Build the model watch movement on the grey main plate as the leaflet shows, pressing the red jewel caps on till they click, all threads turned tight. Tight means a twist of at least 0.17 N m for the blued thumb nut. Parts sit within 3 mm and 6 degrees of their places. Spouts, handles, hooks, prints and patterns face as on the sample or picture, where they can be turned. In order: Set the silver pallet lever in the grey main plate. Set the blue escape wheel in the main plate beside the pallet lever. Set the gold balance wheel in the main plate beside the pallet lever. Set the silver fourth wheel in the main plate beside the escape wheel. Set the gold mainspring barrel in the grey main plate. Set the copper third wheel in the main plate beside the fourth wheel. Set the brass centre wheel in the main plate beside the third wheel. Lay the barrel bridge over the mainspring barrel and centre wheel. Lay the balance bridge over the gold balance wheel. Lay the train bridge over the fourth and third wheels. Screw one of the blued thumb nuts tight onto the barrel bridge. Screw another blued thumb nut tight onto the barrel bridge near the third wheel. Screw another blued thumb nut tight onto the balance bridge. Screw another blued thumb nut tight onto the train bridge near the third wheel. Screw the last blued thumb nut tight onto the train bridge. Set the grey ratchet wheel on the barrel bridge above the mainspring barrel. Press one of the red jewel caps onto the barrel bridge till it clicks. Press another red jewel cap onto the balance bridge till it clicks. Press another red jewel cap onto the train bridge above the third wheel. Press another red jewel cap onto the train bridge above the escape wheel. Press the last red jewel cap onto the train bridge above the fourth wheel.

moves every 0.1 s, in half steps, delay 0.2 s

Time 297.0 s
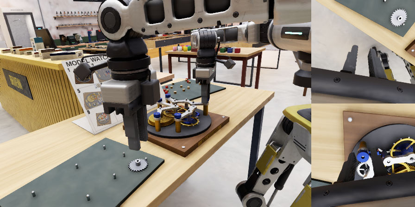C521 R541572429500600500478500403030e550519501 L488555333500600500538500592022e553496304

R500500500500388500500
R500500500500390500500
R500500500500390500500
R500500500500388500500e500492503
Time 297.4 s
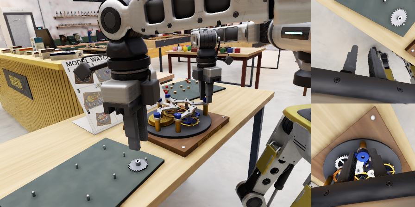C521 R541572429500600500557500418030e550519501 L488555333500600500538500592022e553496304

R500500500500388500500
R500500500500390500500
R500500500500390500500
R500500500500388500500
